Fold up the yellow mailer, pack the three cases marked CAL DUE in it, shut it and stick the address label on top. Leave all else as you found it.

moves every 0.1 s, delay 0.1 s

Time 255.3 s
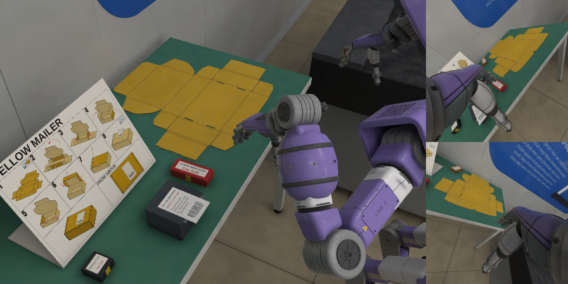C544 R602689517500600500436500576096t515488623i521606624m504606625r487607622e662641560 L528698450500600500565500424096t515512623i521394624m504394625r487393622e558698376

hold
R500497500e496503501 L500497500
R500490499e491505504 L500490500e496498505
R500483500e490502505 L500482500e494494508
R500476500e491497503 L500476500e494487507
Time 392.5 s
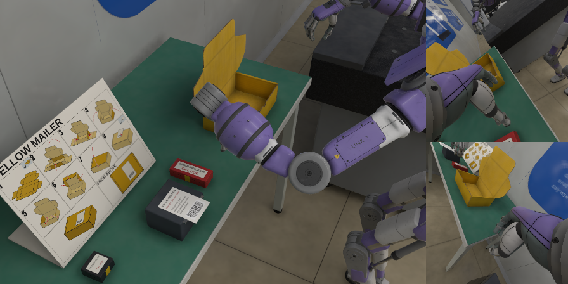C544 R594720616490599498402490481032t515524624i521570626m504571625r487571622e688693598 L511722488500600500455500411087t515504625i521403625m504403625r488402622e554696428

B511511501
B518518501
B524524501
R498500499 B529529501
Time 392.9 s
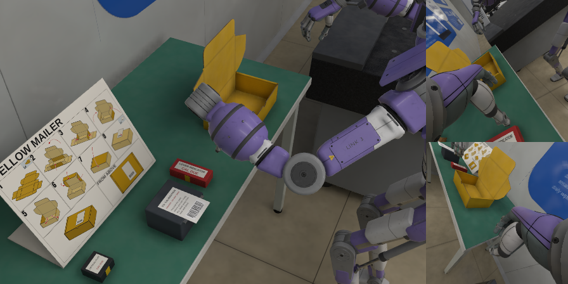C544 R588719615490599497403489481032t515524624i521570626m504571625r487571622e682693596 L506722486499600500455500411087t515504625i521403625m504403625r488402622e548696427

B532532502
B533532502
B533532502
B532531502
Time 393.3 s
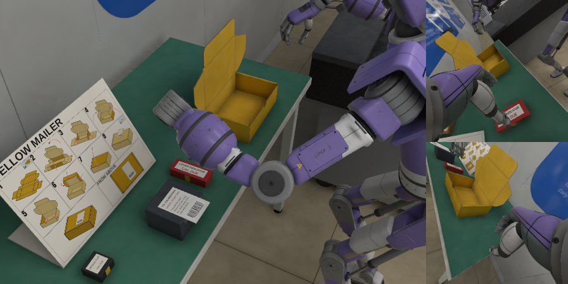C544 R569720609490599498403490480032t515524624i521570626m504571625r487571622e663693591 L487722480500600500455500411087t515504625i521403625m504403625r488402622e530696421

B528528501
B523523501
B518518501
B511511501
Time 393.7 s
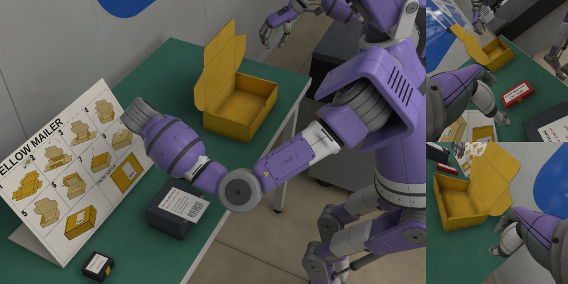C544 R551720603490599498403490480032t515524624i521570626m504571625r487571622e645693586 L470723474500600500456500410087t515504625i521403625m504403625r488402622e513696415

B504504500
hold
hold
hold
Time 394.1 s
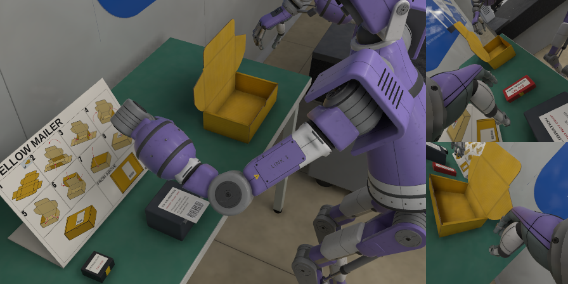C544 R547720602490599498403490479032t515524624i521570626m504571625r487571622e641693585 L466722473500600500456500410087t515504625i521403625m504403625r488402622e509696414

hold
L503504506
L508507513
L513512520
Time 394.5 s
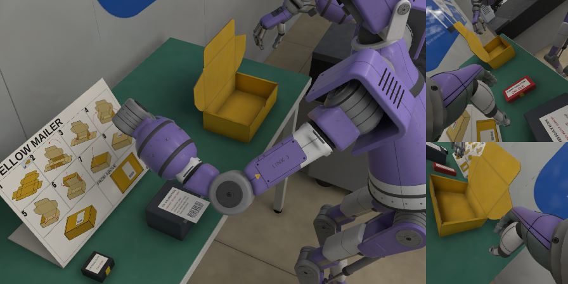C544 R547719602490599498403490479032t515524624i521570626m504571625r487571622e641693585 L467723474500600500456500410087t515504625i521403625m504403625r488402622e510696414

L516515524
L514513522
L509508515500499499500
L505505508
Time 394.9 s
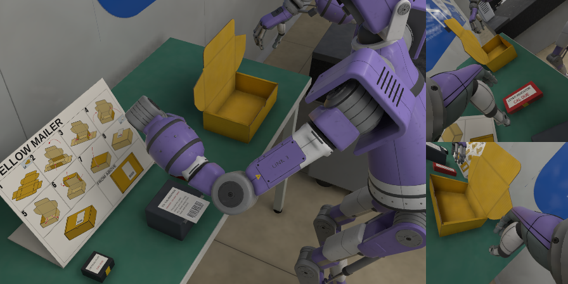C544 R547720602490599497403490480032t515524624i521570626m504571625r487571622e641693585 L472728483500600500456500410087t515504625i521403625m504403625r488402622e511701418

L502502503500500500500
L500500500
hold
L500501499t500499500i500503500m500503500r500502500
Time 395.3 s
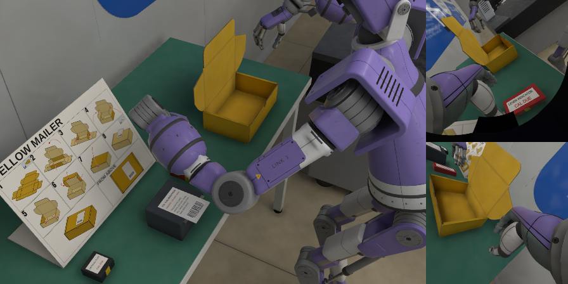C544 R547719602490599497403490479032t515524624i521570626m504571625r487571622e641693585 L474729485500600500456500410087t515504625i521403625m504403625r488402622e512702419

L503506498t500496500i500505500m500505500r500504500
L506514497i500505500m500505500r500504500
L510524494t500497500i500505500m500505500r500504500
L513531492t500497500i500505500m500505500r500504500
